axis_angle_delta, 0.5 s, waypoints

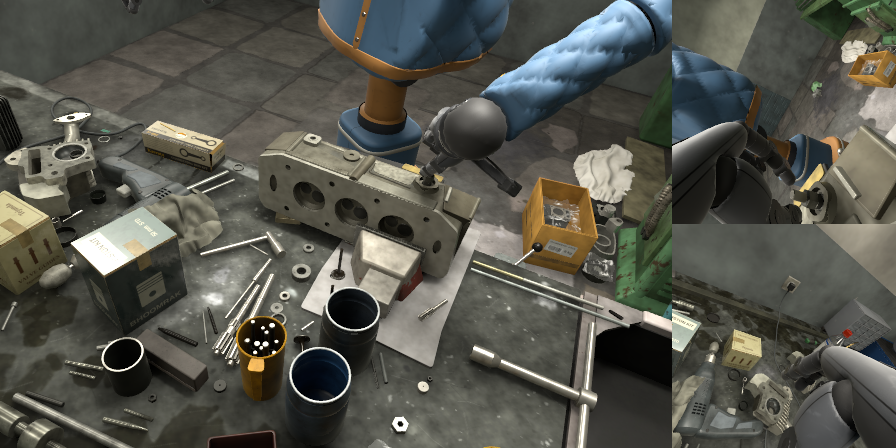R 524 79 366, 0 0 -100, 100 0 0, 96, tips 17 -13 122, 29 106 123, 6 107 125, -18 107 121. L 221 423 199, 7 -45 -89, 82 53 -20, 9, tips 16 -30 122, 25 -65 124, 6 -45 69, -13 -41 62. Camera 712 892 647, -42 -61 -68, -87 49 9

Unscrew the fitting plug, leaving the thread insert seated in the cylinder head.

right position: 0.0 0.0 0.0
left position: 0.0 0.0 0.0; rotation: -0.12 0.03 0.99 0.8; gripper: 1.0; thumb: 0.1 0.1 0.1; index: 0.0 0.1 0.0; middle: 0.0 0.1 0.5; ring: 0.0 0.1 0.5
